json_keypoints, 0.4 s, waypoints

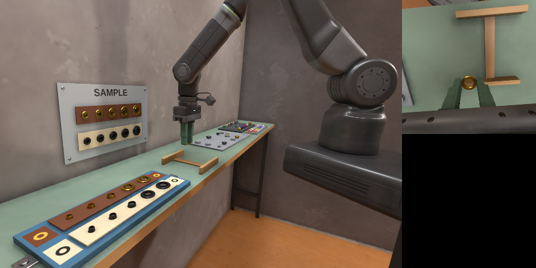R 411 327 63, 0 -1 -100, -53 85 -1, 26. Base. Camera -217 654 244, 83 -51 -22, -51 -86 5
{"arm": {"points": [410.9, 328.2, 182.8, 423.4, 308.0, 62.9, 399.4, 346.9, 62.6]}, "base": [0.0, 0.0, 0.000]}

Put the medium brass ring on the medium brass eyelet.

{"arm": {"points": [326.1, 443.8, 181.9, 331.4, 435.2, 62.0, 320.9, 452.2, 61.9]}, "base": [0.0, 0.1, 0.000]}
